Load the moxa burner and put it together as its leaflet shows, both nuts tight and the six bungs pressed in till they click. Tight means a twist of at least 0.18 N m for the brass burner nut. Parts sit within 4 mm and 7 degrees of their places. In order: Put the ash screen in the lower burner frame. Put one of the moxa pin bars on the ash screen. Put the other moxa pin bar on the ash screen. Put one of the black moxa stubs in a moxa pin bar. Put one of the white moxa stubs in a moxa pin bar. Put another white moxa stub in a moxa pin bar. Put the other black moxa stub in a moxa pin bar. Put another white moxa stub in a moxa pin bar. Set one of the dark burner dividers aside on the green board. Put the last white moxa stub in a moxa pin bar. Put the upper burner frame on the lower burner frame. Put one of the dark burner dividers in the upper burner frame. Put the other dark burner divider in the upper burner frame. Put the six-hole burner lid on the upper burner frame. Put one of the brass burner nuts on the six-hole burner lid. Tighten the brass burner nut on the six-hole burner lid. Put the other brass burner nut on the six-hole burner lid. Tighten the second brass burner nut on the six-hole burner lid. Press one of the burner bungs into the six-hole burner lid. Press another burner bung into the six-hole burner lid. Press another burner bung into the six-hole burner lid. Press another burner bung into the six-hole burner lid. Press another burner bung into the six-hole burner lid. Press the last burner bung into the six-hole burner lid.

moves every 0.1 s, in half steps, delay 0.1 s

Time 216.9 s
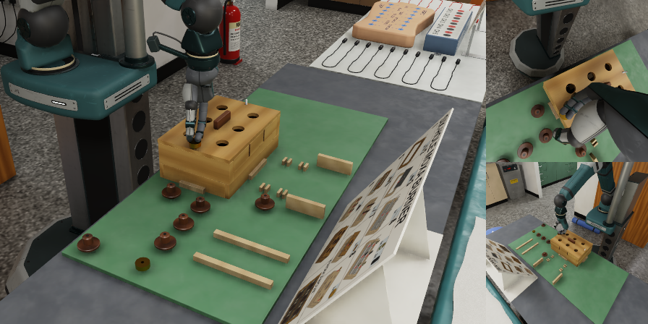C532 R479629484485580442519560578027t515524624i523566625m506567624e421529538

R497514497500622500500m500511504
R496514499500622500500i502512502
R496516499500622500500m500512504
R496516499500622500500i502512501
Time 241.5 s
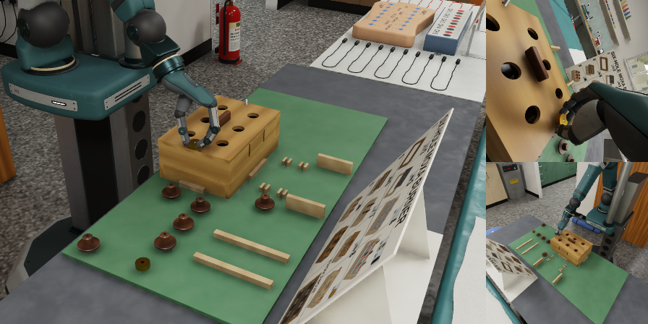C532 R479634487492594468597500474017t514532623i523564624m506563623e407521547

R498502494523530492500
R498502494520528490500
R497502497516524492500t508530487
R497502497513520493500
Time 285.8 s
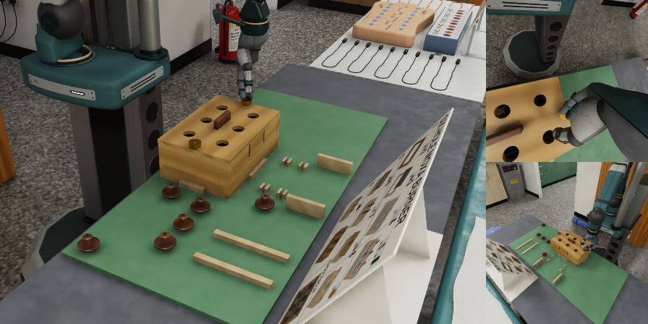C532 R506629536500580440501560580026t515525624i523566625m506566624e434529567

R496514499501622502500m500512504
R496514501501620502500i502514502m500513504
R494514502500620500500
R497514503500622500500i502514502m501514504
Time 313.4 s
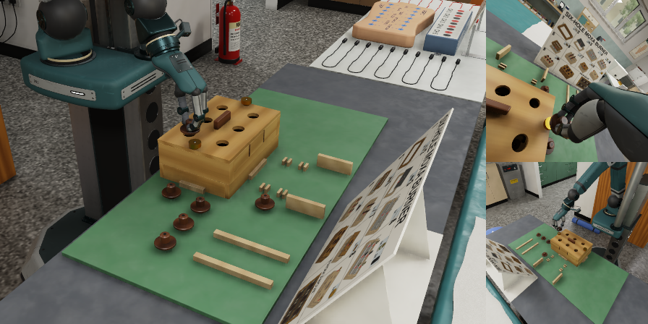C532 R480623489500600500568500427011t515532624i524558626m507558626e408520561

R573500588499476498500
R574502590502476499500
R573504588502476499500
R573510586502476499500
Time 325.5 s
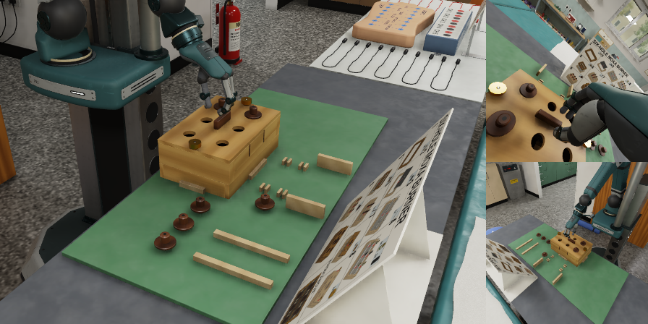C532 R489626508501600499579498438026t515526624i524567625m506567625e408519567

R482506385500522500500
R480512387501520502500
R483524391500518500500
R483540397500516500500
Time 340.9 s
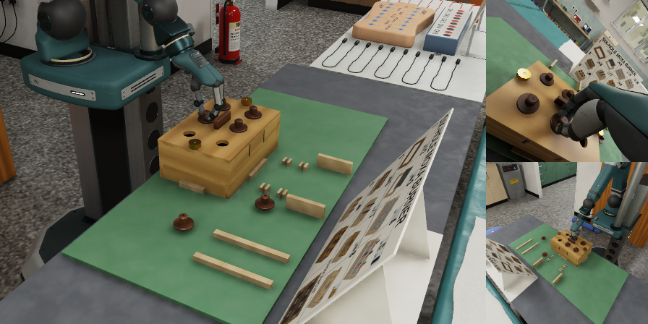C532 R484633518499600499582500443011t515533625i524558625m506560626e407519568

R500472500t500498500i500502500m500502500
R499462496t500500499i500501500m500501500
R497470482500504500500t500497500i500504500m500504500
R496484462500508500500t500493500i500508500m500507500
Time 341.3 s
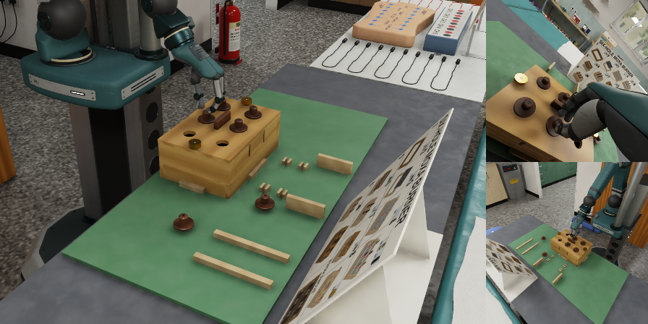C532 R484628517499600499582500443013t515532625i524560625m506561626e404518570

R493494434500514500500
R490500414500518500500
R488500400500520500500
R486500394500520500500
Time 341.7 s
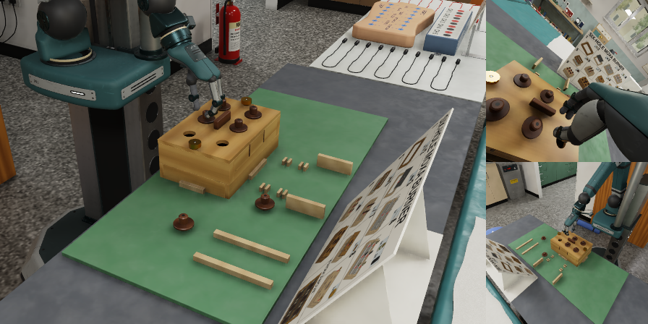C532 R483626505499600499576500435026t515526625i524567625m506567626e406519567

R484502393500520500500
R484502393500520500500
R484506393499518498500
R484512393498516499500
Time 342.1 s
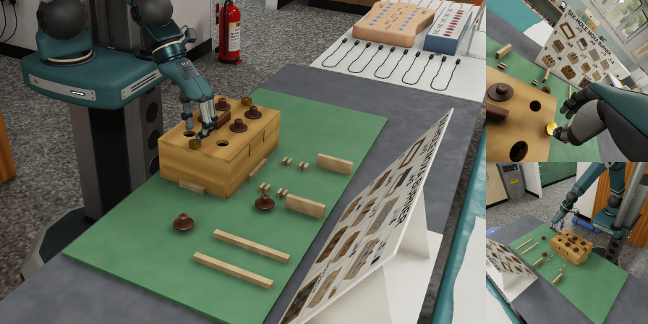C532 R481626483499600500566501425027t515526625i524568625m506568626e412522556

R483526397499516498500
R485542405500514500500
R487560421498510501500
R490574440498508499500
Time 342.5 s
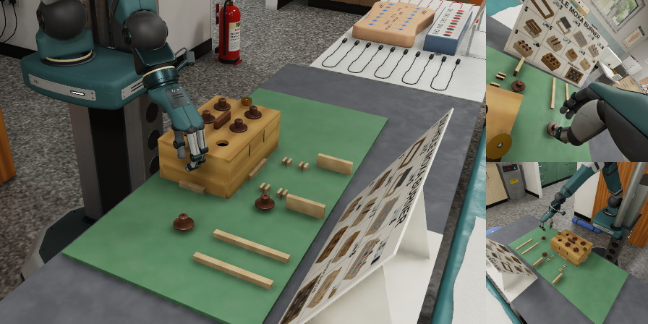C532 R478631461500600501557501418027t515525625i524568625m506568626e417529542

R493568467
R496554485
R497530497
hold
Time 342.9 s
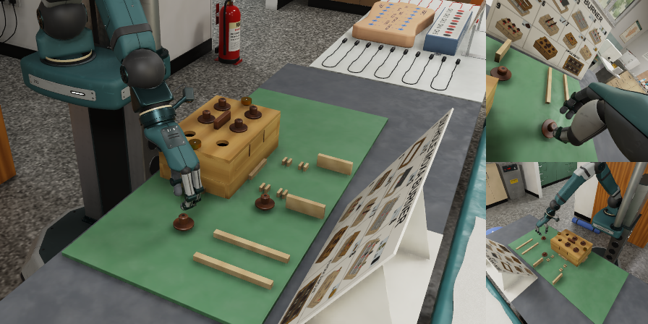C532 R477645453500600500554500416027t515525625i524568625m506568626e421537533

R498500501
hold
hold
hold
R499522498
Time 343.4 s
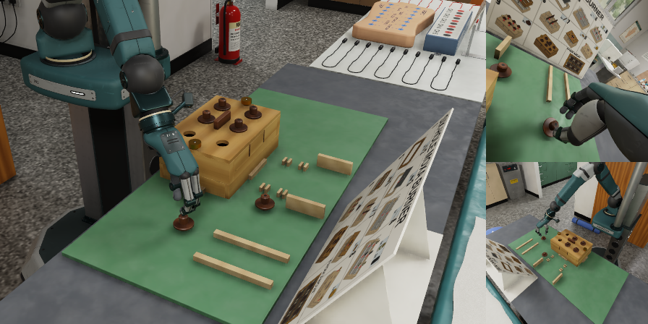C532 R477646452500600500554500416027t515525625i524568625m506568626e422537532

R499544496
R499544496
R500528500
R501512502500500500500
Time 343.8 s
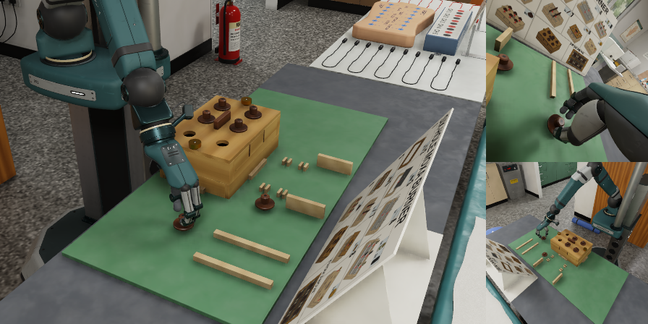C532 R477653452500600500553500416027t515525625i524568625m506568626e423541529

hold
hold
Rt500506500i500495500m500494500
hold
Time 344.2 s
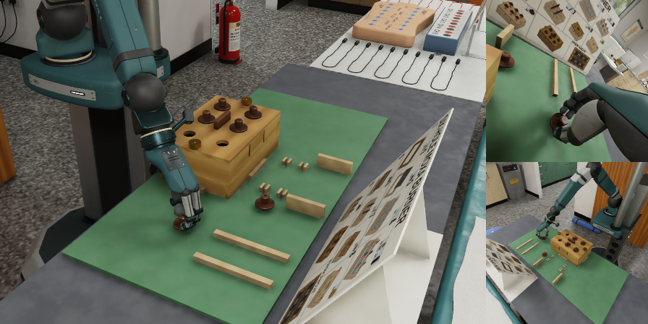C532 R477655452500600500554500416027t515526625i524568625m506568626e424541528

Rt500506500i500495500m500494500
Rt500505500i500494500m500494500
Rt500505500i500494500m500494500
Rt500505500i500494500m500494500
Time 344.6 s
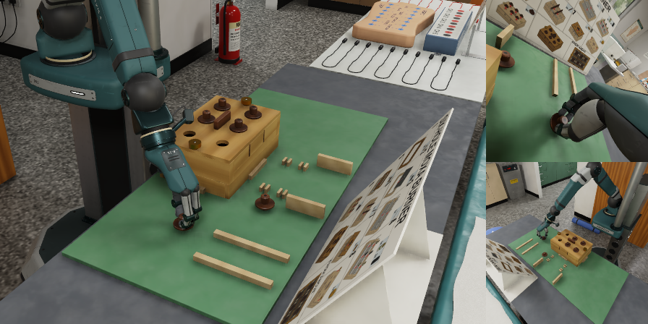C532 R477655452500600500554500416013t515532625i524561626m506560626e424541528

Rt500503499i500499499m500498499
Rt500507498i499498499m500497498
R500498500t501510496i499497498m500495497
R500474500
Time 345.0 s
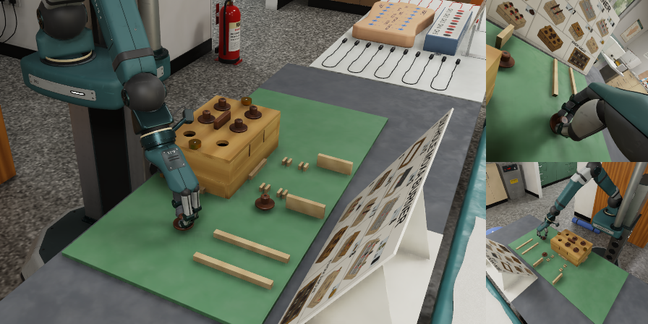C532 R477655452500600500554500416011t515533625i524559626m506559626e424541528

R499444504i499496499
R497418513t500508498
R498404525500498500500
R500406546500496500500
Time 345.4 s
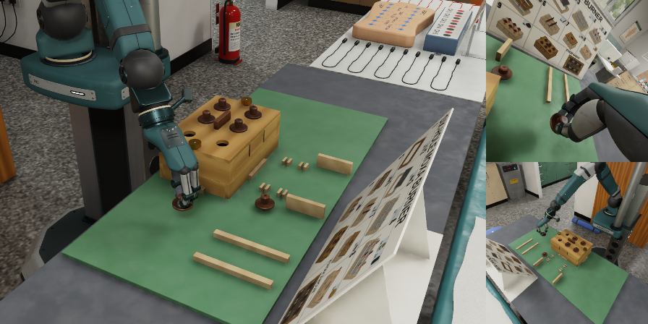C532 R476642454500600500554500416011t515533624i524559626m506559626e421536533

R498416565500492500500
R498438585501490502500
R498462600502488501500
R500482608502488499500
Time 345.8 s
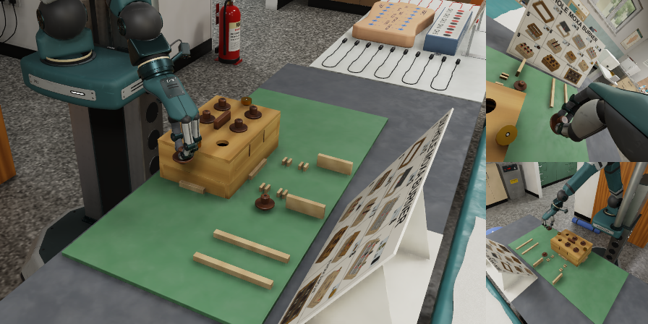C532 R476626469500600500559500419011t515533624i524559626m506559626e414525548

R500494610502486499500
R500504610500484500500
R501512605502484499500
R501522582502488501500
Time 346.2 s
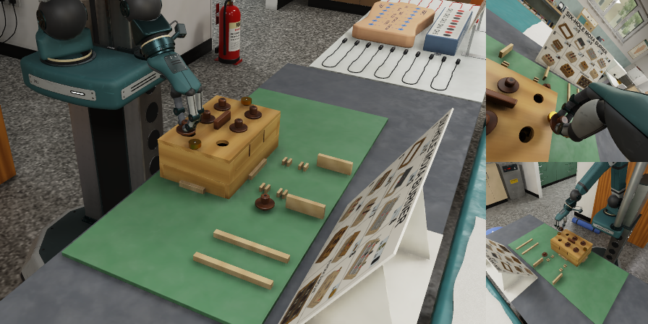C532 R475625492500600499567499426011t515533624i524559626m506559626e407519562

R502528555502492501500
R503520528
R503508512500498500500
hold
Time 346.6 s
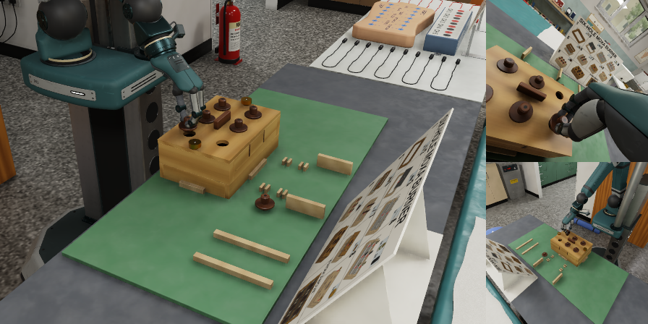C532 R475629502500600500571500429011t515533624i524559626m506559626e405518566

hold
hold
hold
R499506498499502498500
R501512498499502496500
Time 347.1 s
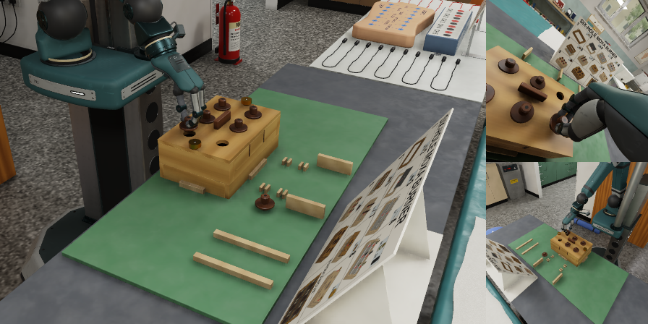C532 R475629502500600500571500430011t515533624i524559626m506559626e405518566

R501516498
R500518500498500499500
R500518500
R500516500
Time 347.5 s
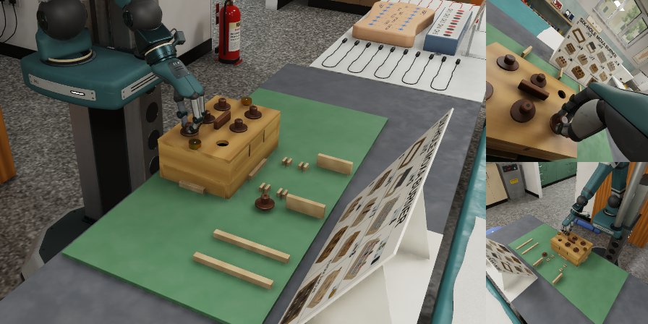C532 R476633501502600499570498429011t515533624i524559626m506559626e407519564

R500514500
R500516500
R500516500
R500514500
R500508500
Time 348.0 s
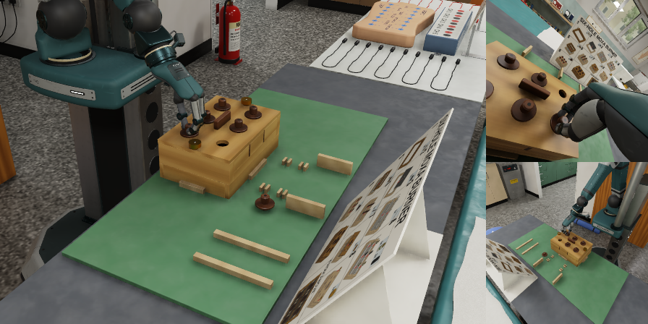C532 R476633501502600499570497429010t515533624i524559626m506558626e408519564

R500502500
R500498500500500500500
R500494500
hold
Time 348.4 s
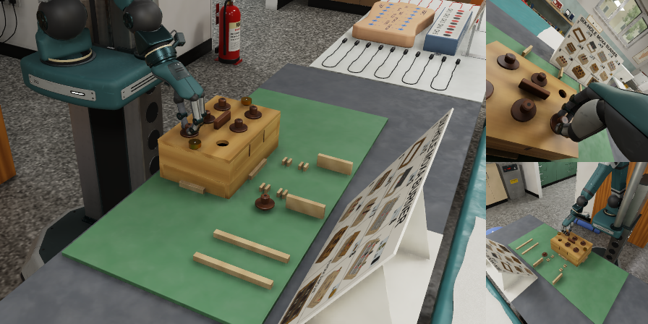C532 R476633501502600499570498429011t515533624i524559626m506559626e407519564

hold
R500494500t500507498i499497499m500496498
R500490500t500502500i500499500m500499500
R503472497t500499500i500501500m500501500
R511458493t500497500i500503500m500503500
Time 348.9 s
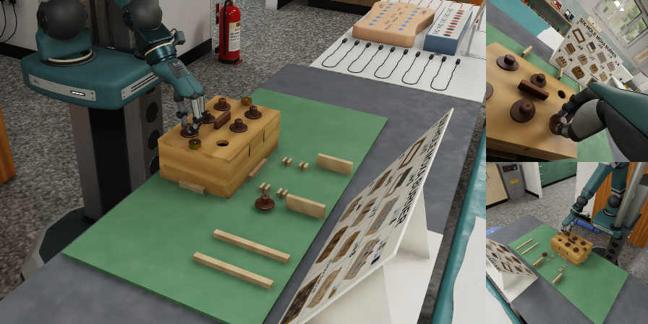C532 R476632501502600499570498429012t515532625i524559626m506559626e407519564

R527468478t500495500i500506500m500506500
R548484462501498502500t500493500i500509500m500509500
R569496447
R581500437501498502500t500498500i500504500
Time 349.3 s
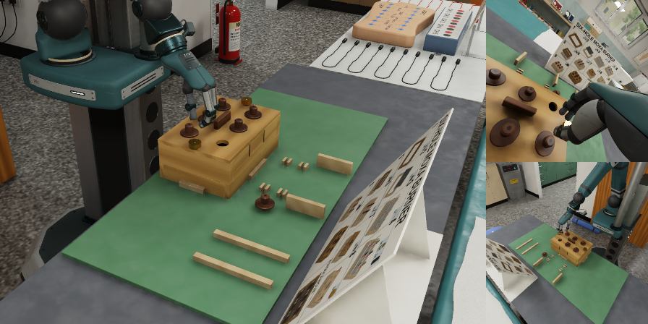C532 R483626495501600499571498430024t515527625i524566626m506566626e408519563

R586504434500496500500i500501500
R588510433
R584524434500498500500m500499500
R579538438500498500500
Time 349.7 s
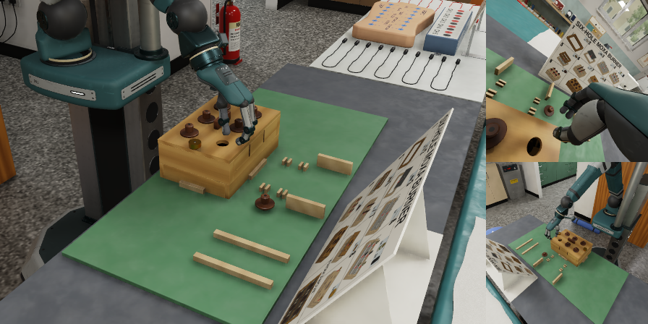C532 R502627481500600500572500431028t515526625i524568626m506569626e422527551

R567560449
R550576462
R529572478
R512558491
